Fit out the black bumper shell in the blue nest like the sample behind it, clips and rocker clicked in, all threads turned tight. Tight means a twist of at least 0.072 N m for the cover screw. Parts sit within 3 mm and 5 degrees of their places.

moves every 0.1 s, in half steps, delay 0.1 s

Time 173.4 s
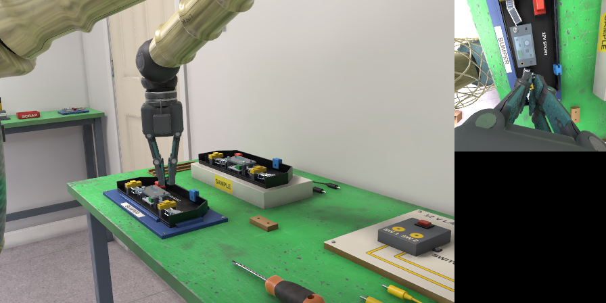C513 R462564479500600500599500515008e525456388

R479520506501486502500
R489514504500492500500
R494510502
R498506501
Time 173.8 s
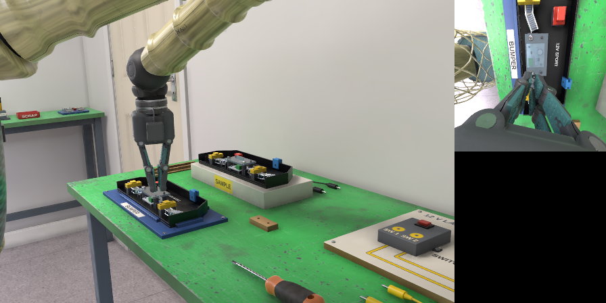C513 R458568481499600500597501525008e525459395

hold
R500500500
R500502500
R500504500
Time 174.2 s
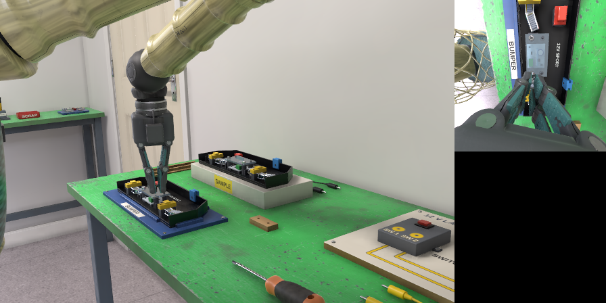C513 R458569481499600500597501525008e525459395

hold
hold
R498500501
hold
hold
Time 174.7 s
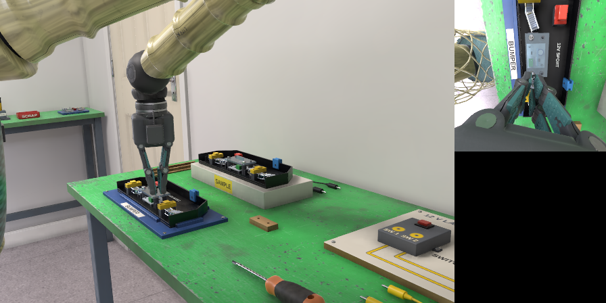C513 R458569481499600500597501525008e525459396

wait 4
R499502498
R499504496497502499500
R499504496
R497504499
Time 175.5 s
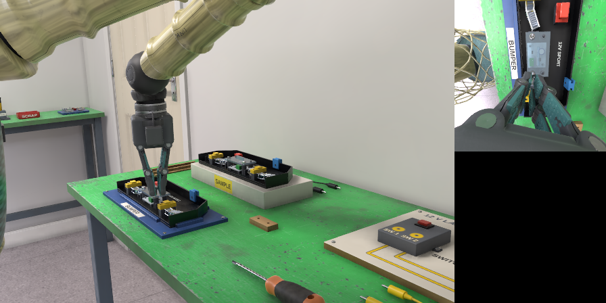C513 R457570480500600499597501524008e525459396

R498504501
R500506500
R500506500
R500508500
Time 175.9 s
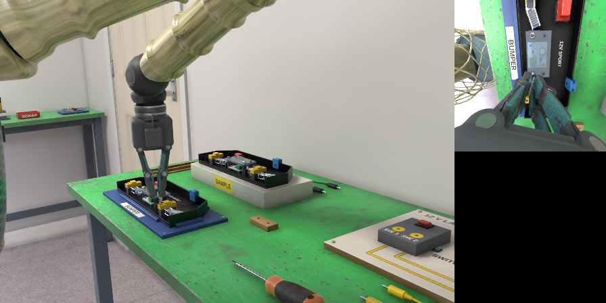C513 R457571480500600499597501524008e525460397

R498508501
R498508501
hold
R500504500
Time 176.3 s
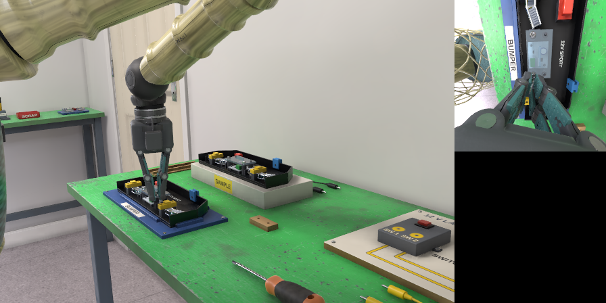C513 R457572480500600499597500524008e525461397

hold
hold
hold
hold
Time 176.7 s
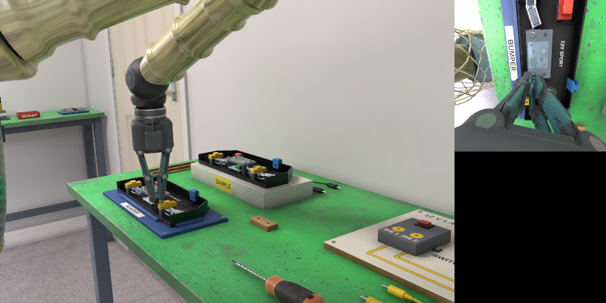C513 R457572480500600499597500524008e525461397

hold
R492504501500540500500
R485504499500580500500e495496515
R482504503498596501500e495496519
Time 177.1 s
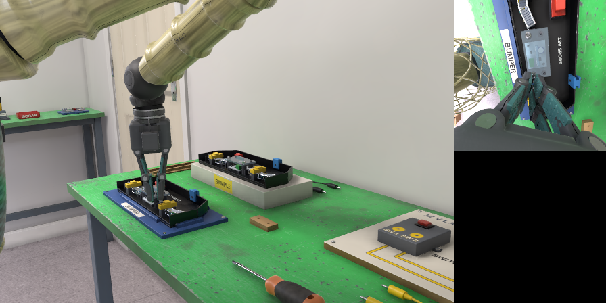C513 R456572480500600499600500505008e525460398

R482504505498598501500e493496522
R484504508498600501500e492494524
R487504510498602501500e492494524
R488504513500600500500e492494524
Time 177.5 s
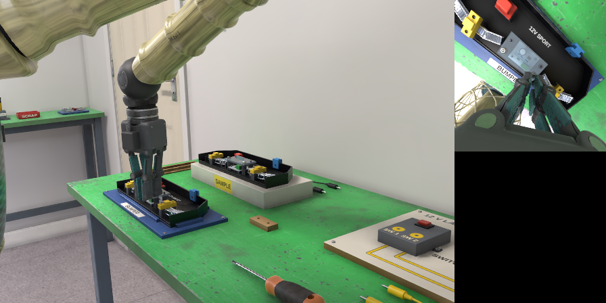C513 R453572481500600499578500437008e523458402

R492504512500590500500e493496520
R494504511498570501510
R498504505498540501505
R499504503500514500500
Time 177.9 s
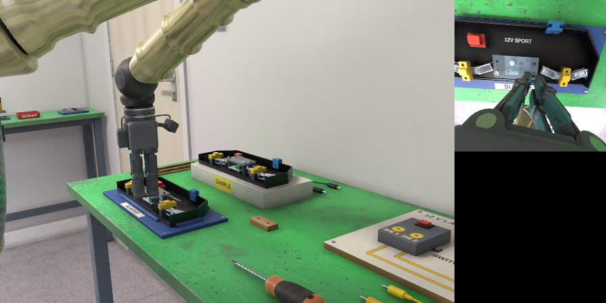C513 R451572484500600499531499405014e522456406

R500502500
hold
hold
hold
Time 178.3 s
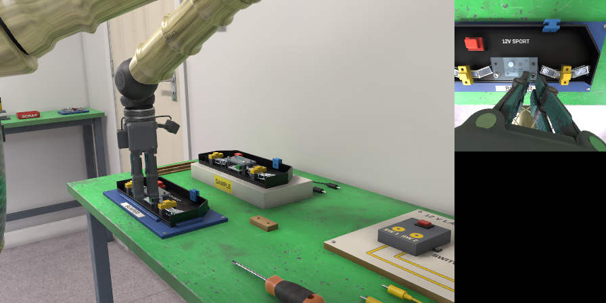C513 R451573484500600499528499404013e522456406

hold
hold
hold
hold
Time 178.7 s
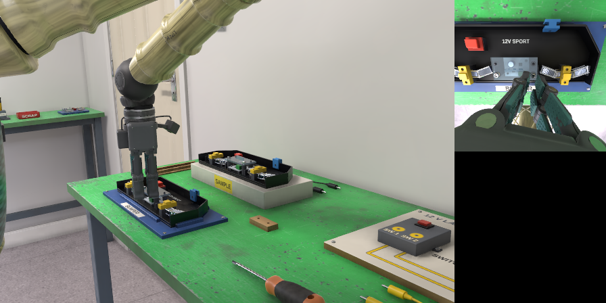C513 R451573484500600499528499404013e522456406

hold
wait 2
R504502494500456500500
R506502489501412497500
R510502487501396497500e509512479
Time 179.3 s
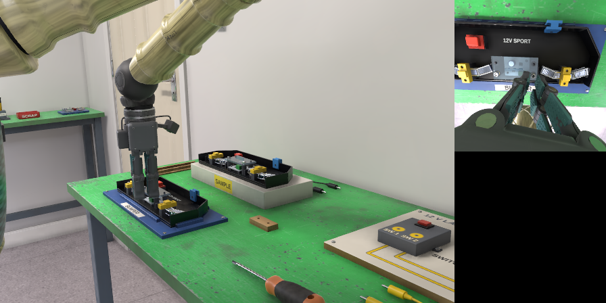C513 R451573483500600499540499408013e522457406

R513500489500396500500
R513500490498398501500
R514500492498402501500
R515500494499404498500
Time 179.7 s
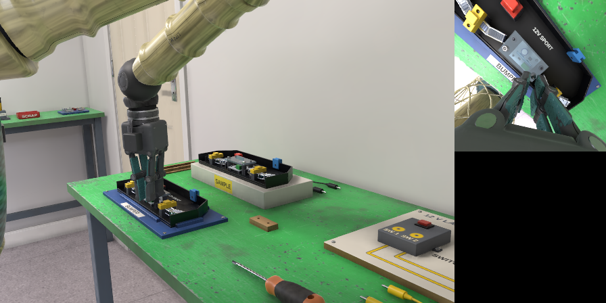C513 R454573481500600500592500462013e523458401

R515500499499410498500e508512486
R513500501500424500487
R507500502500456500500
R501500502500494500500
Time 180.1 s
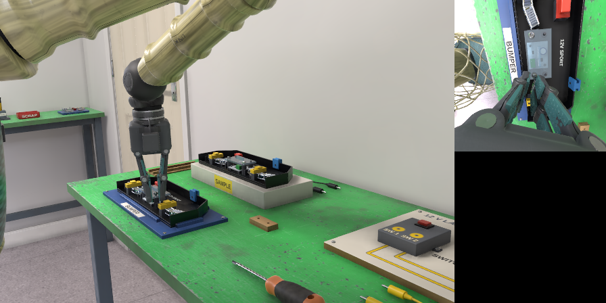C513 R457573480500600500597500525013e525461398

R492500501500542500500
R485500501500580500500
R484500502500596500500
R483500506500598500500e496494517
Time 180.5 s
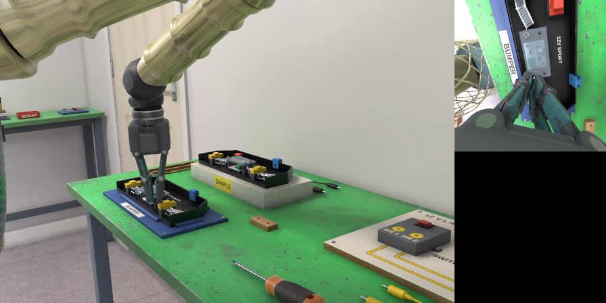C513 R456573480501600500600499502007e524459399

R484500508500600500500e495498519
R485500512502600499500e493494522
R488500513502600499500
R491500514500594500500
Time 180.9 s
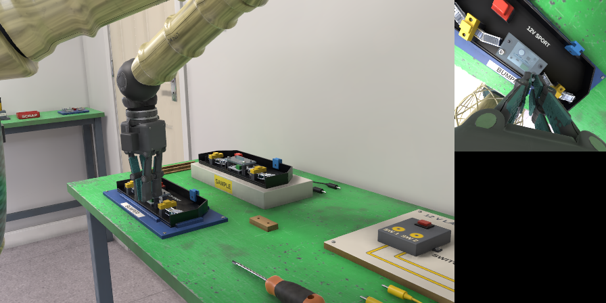C513 R452573481500600500575499434007e523458403

R495500515500580500510
R499500509499548498505
R501500504501510497500
R505502496502460499500e505508490
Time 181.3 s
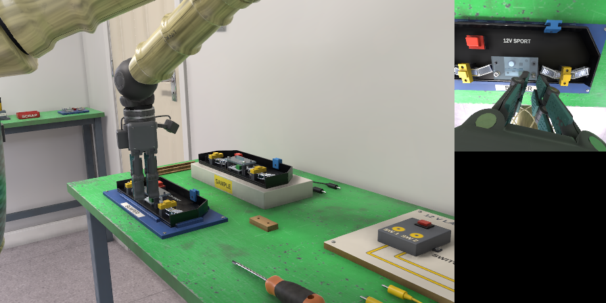C513 R451573484500600499529499404016e521456407

R508500488500420500500
R511500485499402498500
R510500487499398498500e509512479
R511500489498398501500e510516477
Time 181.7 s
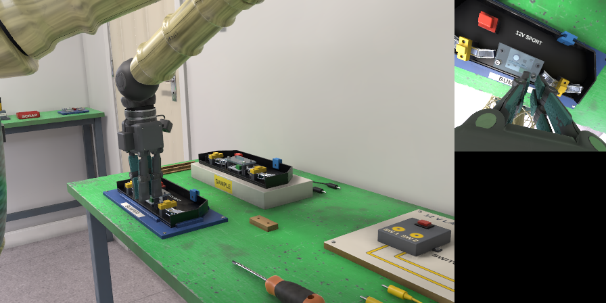C513 R453573482501600500570500428013e522457404

R516502492498400501500e509512479
R518500495500402500500e504506483
R515500499499410498500e506508487
R513500499499422498487
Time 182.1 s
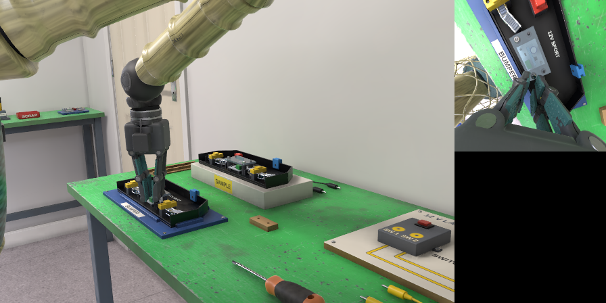C513 R456573480500600500600500495013e524459399

R507500502500452500500
R501500502500490500500
R492500501500538500500
R485500501500578500500
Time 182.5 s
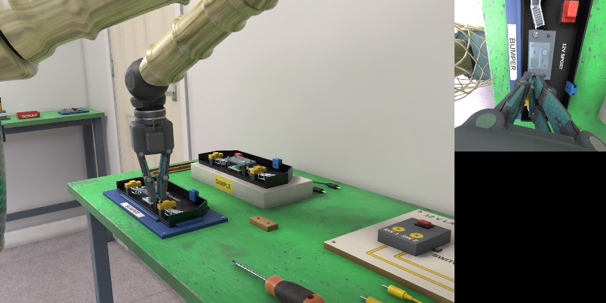C513 R457573480500600500595500530007e525460397

R484500502500594500500
R484500504500596500500e496496517
R484500508500598500500e498496516
R485500510500600500500e493494522
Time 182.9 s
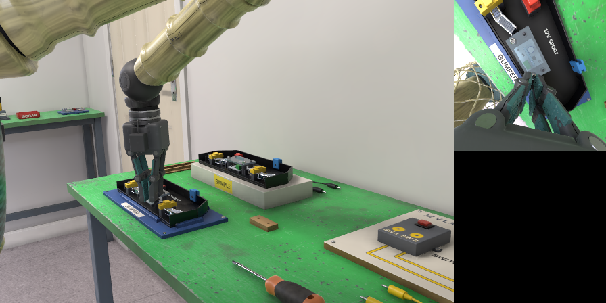C513 R454573480501600500595499468007e524459401

R488500513502600499500e492492523
R491500514502594499500
R494500513500582500510
R497500510500552500505
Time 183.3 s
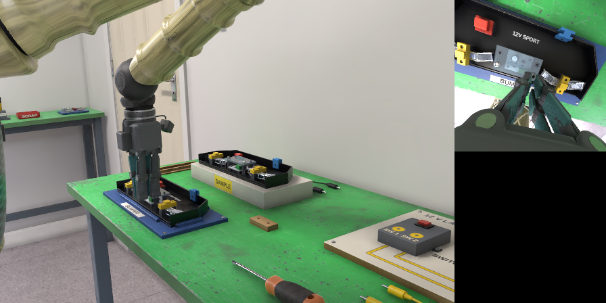C513 R451573483500600500549500413007e522457405

R499500503501516497500
R504502494501466497500
R506500489500422500500e508510482
R508500486498400501500e510514477
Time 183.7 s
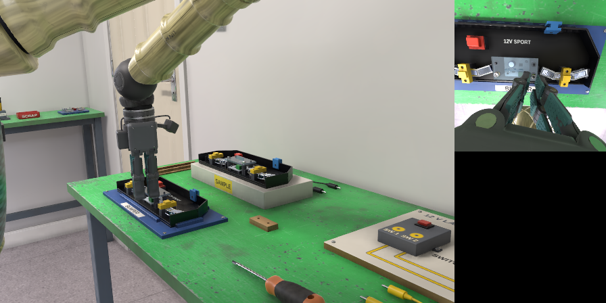C513 R451573483501600500538500408012e522456406

R512500487500398500500e507512478
R513500489500400500500e507508478
R514500492499400498500e508508482
R515502494499402498500e507510484
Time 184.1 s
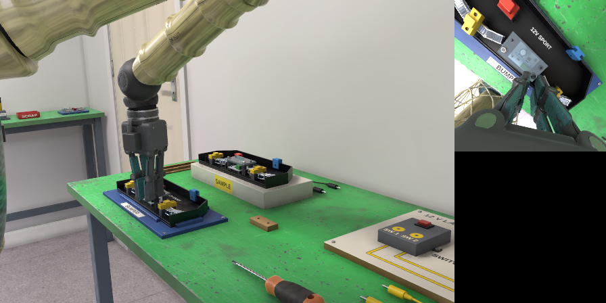C513 R454573481500600500590500457013e524459401

R515500499500408500500e505508485
R513500499498420501487e504506488
R509500501497450499500e504506494
R503500501499484498500e502504499
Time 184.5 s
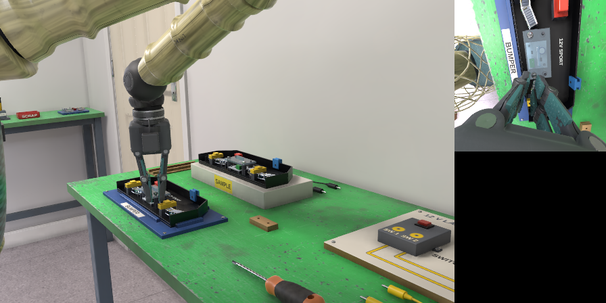C513 R457573480500600500597500523010e525460398

R494500500500532500500
R487500501500574500500
R484500502502594499500
R482500505502598499500
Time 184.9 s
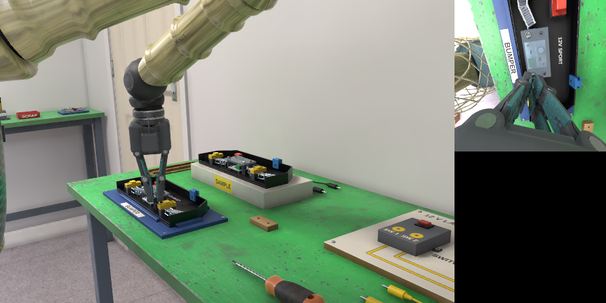C513 R456573480500600499600500505007e525460399

R484500508500600500500e493492522
R485500512500600500500e495496521
R488500513502600499500e492494523
R491500514502594499500e491490521
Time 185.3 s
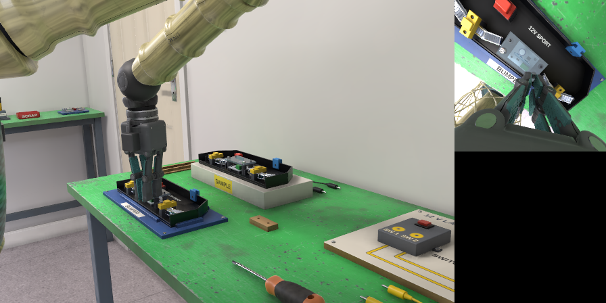C513 R453573481500600499578500437007e523458403

R495500515499584498510e493492520
R497500510499556498505e495494515
hold
hold
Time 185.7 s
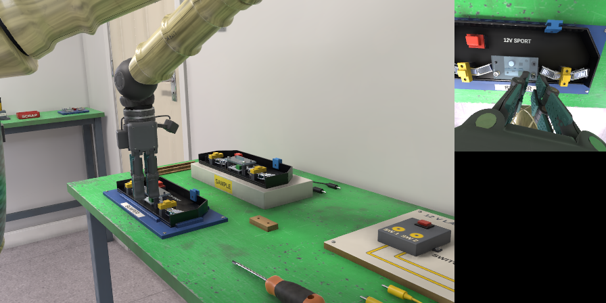C513 R451573484500600499530499405014e522457406

hold
hold
R507500495500458500500
R508500488500416500500
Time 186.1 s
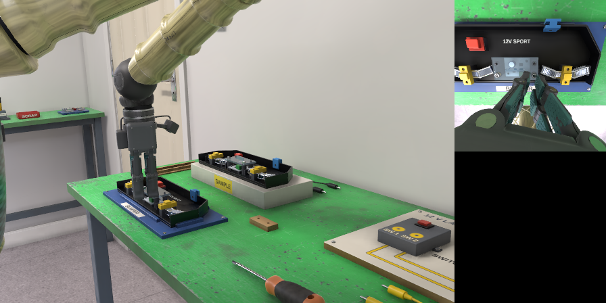C513 R451573484500600499531499405012e522457407

R509502486500398500500
R512502487499398498500e510510477
R513502489499400498500e510512477
R514502492500400500500e507510480
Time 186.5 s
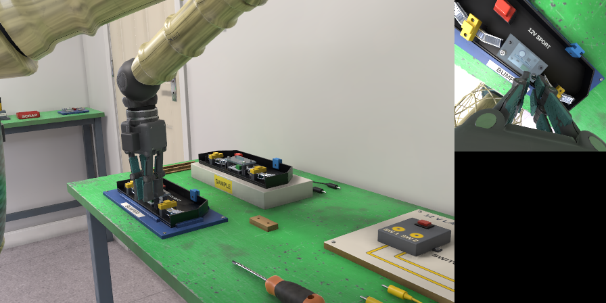C513 R454573481501600500587499451012e523458402

R515502494498402501500e506508483
R515500499497410499500e506508487
R513502499499422498487
R509502501500452500500
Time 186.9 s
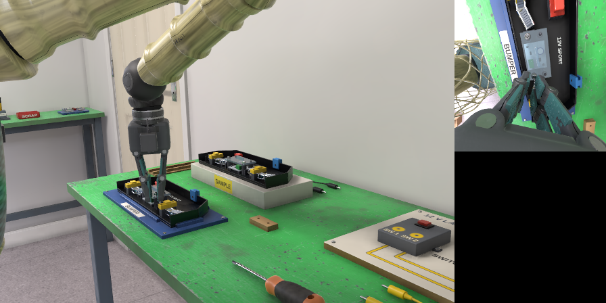C513 R457573480501600500598499518012e525460398

R502500499500490500500
R494500500500538500500
R485500501500578500500
R484500502500596500500e493492520
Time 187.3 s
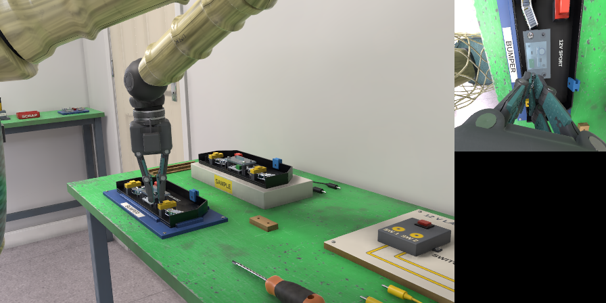C513 R456573480500600500599500512007e525460398

R482500505500598500500e495496519
R486500508500598500500e495494519
R487500510500600500500e493492522
R488500513500600500500e492492523
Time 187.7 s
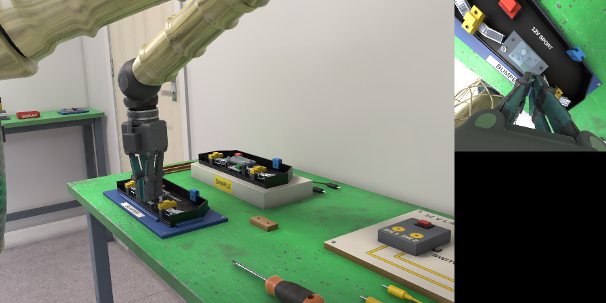C513 R453573481500600499582499443007e523459401

R491500514502594499500e491492521
R494500513502582499510e492492518
R497500510499552498505e495492515
R499500503499516498500
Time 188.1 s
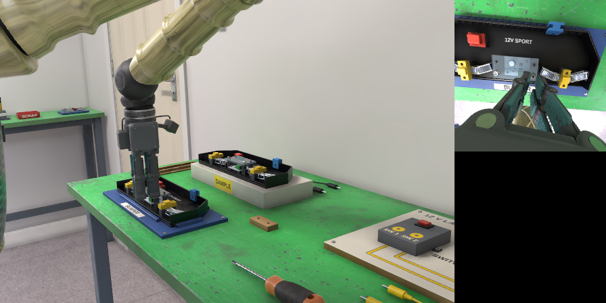C513 R451573484500600500531500405017e522457405

R502502495500464500500
R506500487500422500500
R507500484500402500500
R510502487499398498500e509512479
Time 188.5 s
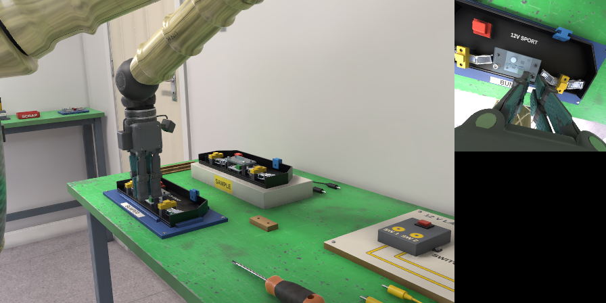C513 R452573482501600500561500421013e522457404

R513502490499398498500e511514479
R514502492498400501500e508512482
R515502494498402501500e506508483
R514502497500408500500e503508486
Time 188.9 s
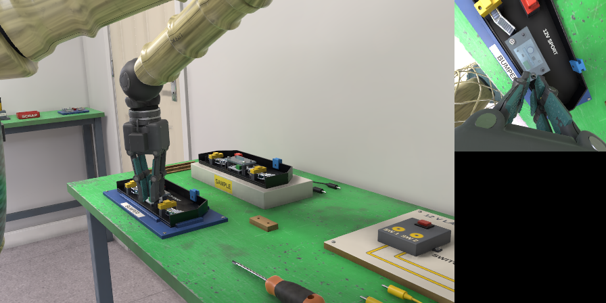C513 R455573480500600500599500484012e524459400

R513502499499420498487e505508490
R509500501499450498500
R503500501498484501500
R494500502500532500500
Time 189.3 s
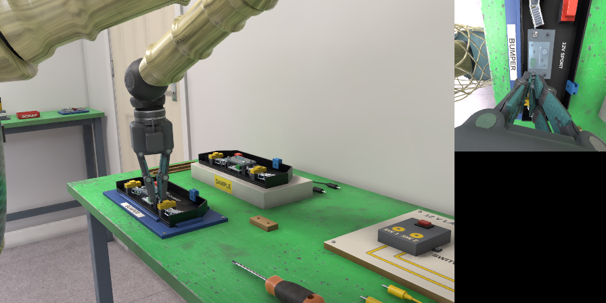C513 R457573480500600500595500531008e525461397

R487500501500576500500
R484500502500594500500
R483500506500598500500e495494519
R484500508500598500500e495496521
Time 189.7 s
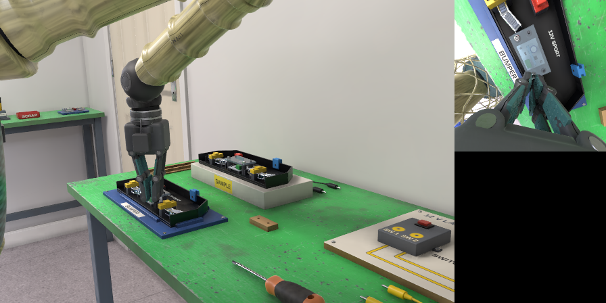C513 R455573480500600500598500478008e524459399

R487500511502600499500e493494522
R488500513502602499500e492492523
R493500516502596499500e491492521
R495500515500584500510e492492518
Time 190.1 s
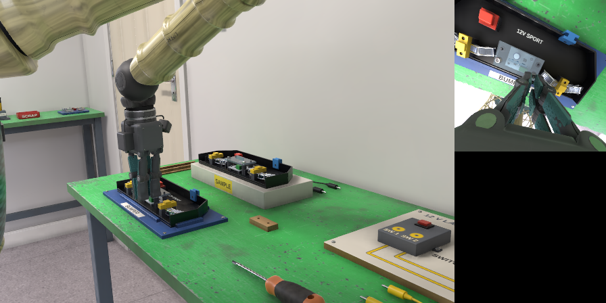C513 R452573482500600500557500418008e523458404

R500500511499554498505e496496512
Re498500507
R505500496501470497500
R509500490502426499500
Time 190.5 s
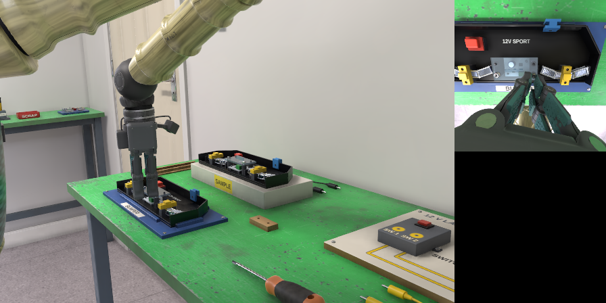C513 R451573484500600499531499405010e522457406

R509502486500402500500
R510500487499398498500
R513500489499398498500e507510480
R514502492499400498500e509512479
